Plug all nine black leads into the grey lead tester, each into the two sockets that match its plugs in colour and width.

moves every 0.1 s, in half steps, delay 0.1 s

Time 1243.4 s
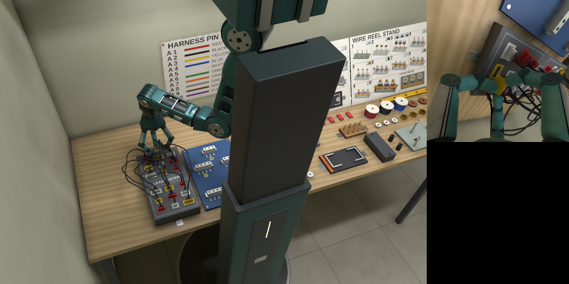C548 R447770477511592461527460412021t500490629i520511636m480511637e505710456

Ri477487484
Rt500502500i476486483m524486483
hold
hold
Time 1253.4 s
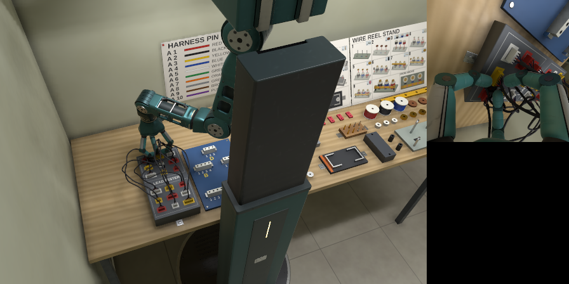C548 R447773475516591462531459414023t500481637i517510636m483510636e504709456

R500498502
hold
Ri500500501
Ri499500501
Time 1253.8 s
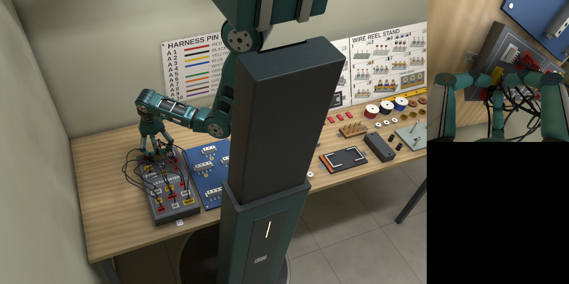C548 R447772476516591462531459414024t500480637i519511636m483510636e504709456

hold
R500500502i499499500
R497500508
R494500513i499499499
R492498523
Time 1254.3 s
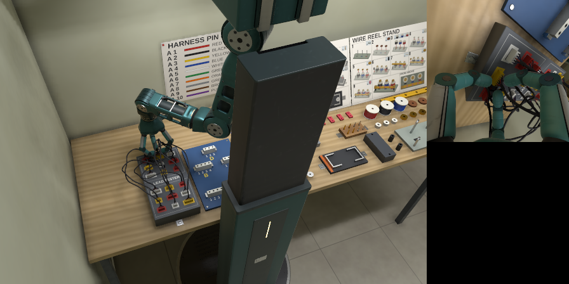C548 R447772477516591462530459414023t500480637i518510637m483510636e503709456

R488496532502500500500
R487496540506500501500
R484494544511500504500
R483490548517500507500
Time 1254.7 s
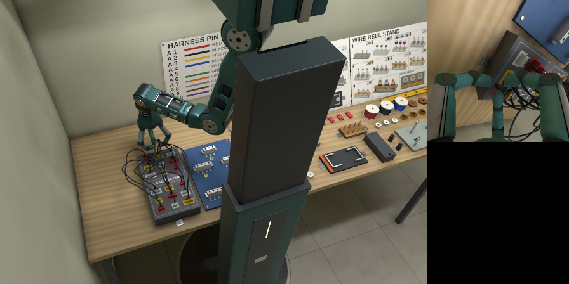C548 R444772484515592465531462413023t500480637i517510636m483510636e500708459

R483486548521500508500
R484484542521500508500
R488486534517500505500
R492492521509500504500
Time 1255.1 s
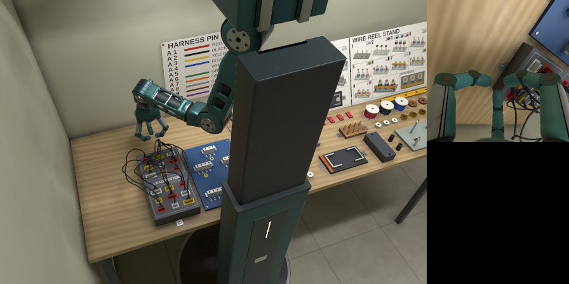C548 R441769494510597478533476408023t500480637i517510636m483510636e499708460

hold
R500500500
hold
R500498500t500497500i503501500m497502500
R498492502500494500500t500492500i507504500m492504500
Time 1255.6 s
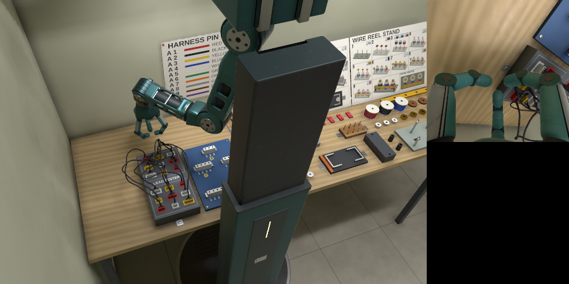C548 R440768496509598481533479408023t500480637i517510636m483510636e499708460

R493484507498486500500t500487501i512507502m488507502
R488474510498478500500t500486507i514508510m486508510
R486468512496474499500t500483515i516509516m485509516
R486468512496474499500t500483513i515508512m486508512
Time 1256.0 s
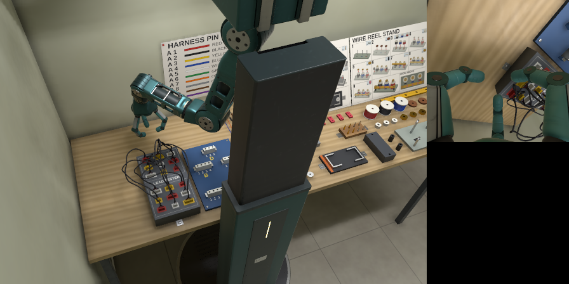C548 R438764497511598481544478413055t500465642i531518643m469518643e497708461

R484468511496474499500t500483507i515509506m485508506
R488476508498480500500t500485501i515508501m485509501
R493484507498486502500t500487499i512507500m488507500
R497492504t500491500
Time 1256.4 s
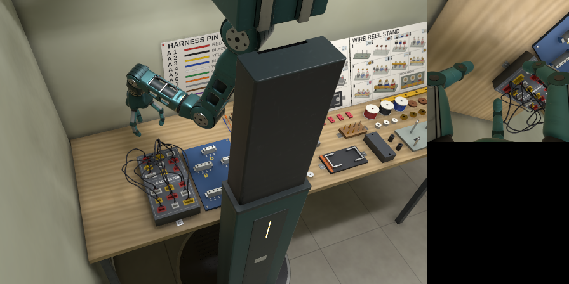C548 R435758500515597481558476422098t500443652i550529653m450529653e494706464

R500496502500498500500
R500500500
hold
hold
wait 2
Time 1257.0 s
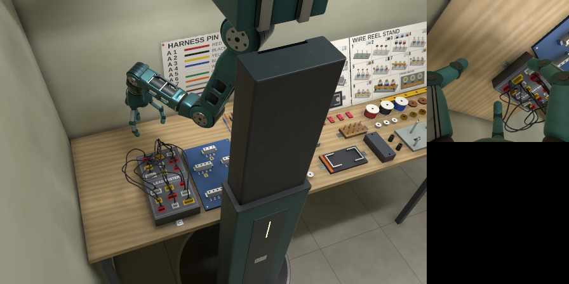C548 R435757500515597481559476423110t500436653i555531652m446531652e493706464

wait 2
R512498500
R526496503
R540494505
R544490506
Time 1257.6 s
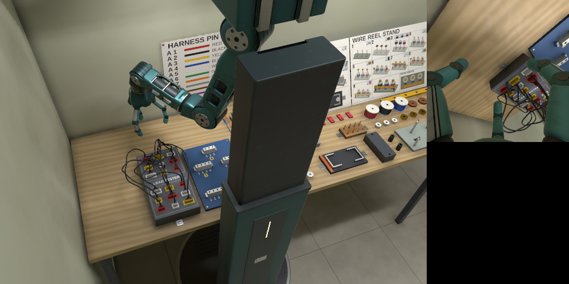C548 R439757500515597481559476423110t500436653i555531652m446531652e495707464

R538492503
R524496500
R512498500
hold
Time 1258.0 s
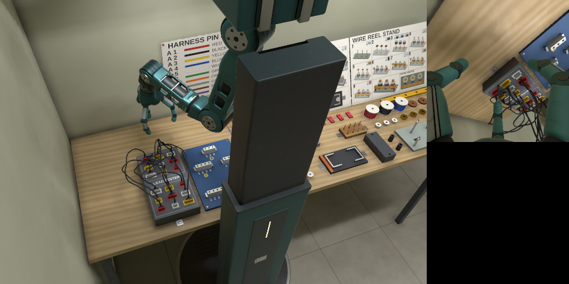C548 R446755501515597481559476423110t500436653i555531652m446531652e501708462

hold
hold
hold
hold
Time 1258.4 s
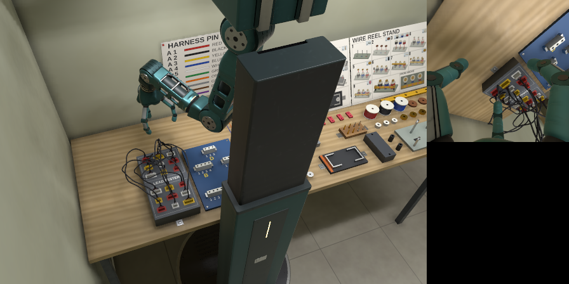C548 R446755501515597481559476423110t500436653i555531652m446531652e501708462

hold
hold
hold
hold
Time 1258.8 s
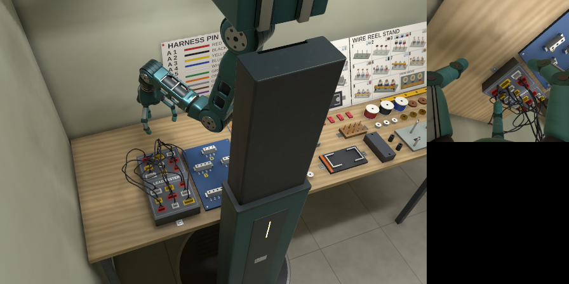C548 R446755501515597481559476423110t500436653i555531652m446531652e501708462

done
